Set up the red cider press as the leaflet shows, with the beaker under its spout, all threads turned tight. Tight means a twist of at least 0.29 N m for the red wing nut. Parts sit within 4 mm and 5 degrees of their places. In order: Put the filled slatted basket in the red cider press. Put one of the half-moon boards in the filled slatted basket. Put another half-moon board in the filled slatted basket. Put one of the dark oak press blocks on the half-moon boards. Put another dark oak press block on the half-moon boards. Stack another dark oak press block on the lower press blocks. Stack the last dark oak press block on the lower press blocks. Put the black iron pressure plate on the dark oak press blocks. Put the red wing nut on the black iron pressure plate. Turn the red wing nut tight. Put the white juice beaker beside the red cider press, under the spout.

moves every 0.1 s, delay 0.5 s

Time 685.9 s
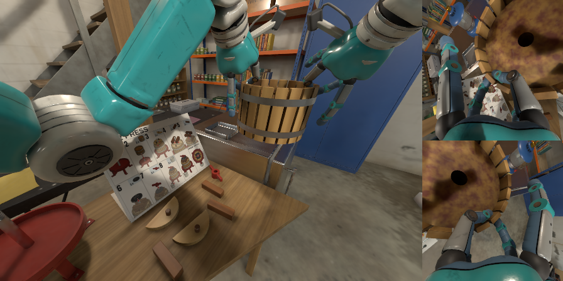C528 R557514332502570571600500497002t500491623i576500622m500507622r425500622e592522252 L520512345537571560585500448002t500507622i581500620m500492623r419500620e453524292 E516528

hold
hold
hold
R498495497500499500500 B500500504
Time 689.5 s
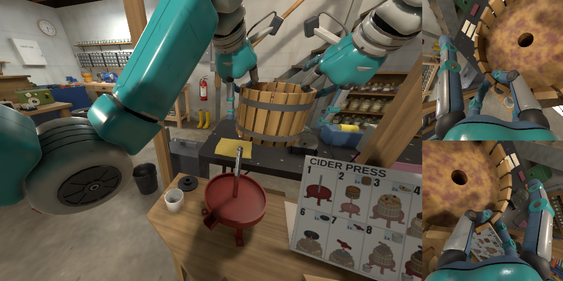C528 R557516332502571571600500498002t500491623i576500622m500507623r425500622e585527251 L519514345537571560586500448002t500507622i582500619m500491623r418500619e457528286 E516528

hold
hold
L504495494
hold
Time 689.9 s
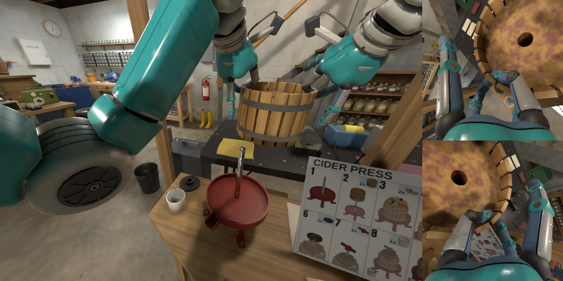C528 R557516332502570571600500497002t500492623i576500622m500507623r425500622e585527252 L519513345537571561586500448002t500507622i582500619m500492623r418500619e456528287 E516528

hold
hold
hold
R501497499 L502497499500501500500
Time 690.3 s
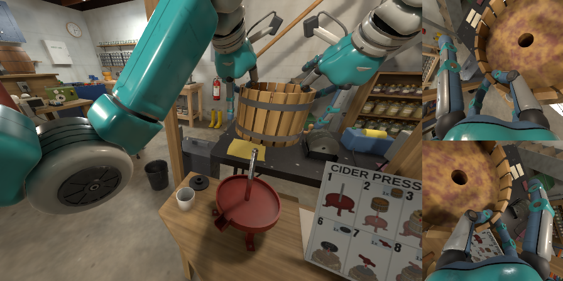C528 R557516332502571571600500497002t500492623i576500622m500507623r425500622e585527249 L519514345537571560586500448002t500507622i582500619m500492623r418500619e457528286 E516528

hold
R499494493 L499494493 B500499505
R493495495 L493494494501499500500
R480498501500497500500 L480496502t500476482m500529477
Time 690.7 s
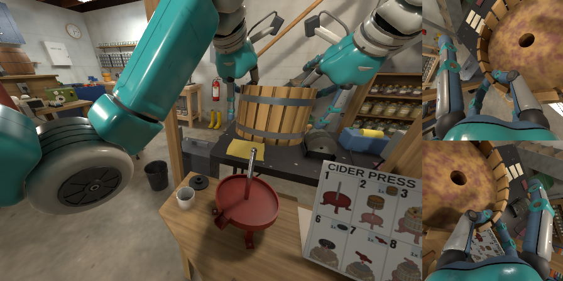C528 R557516332502571571600500498002t500492623i576500622m500507623r425500622e586527251 L519514345537571560586500449002t500506622i582500619m500491623r418500619e457528287 E516528

R499500497500502500500 L499501497499502500500m500531475
R512503488500504501500 L514502492500504501500
R507502484 L508502487
R492503488501501500500 L493503490
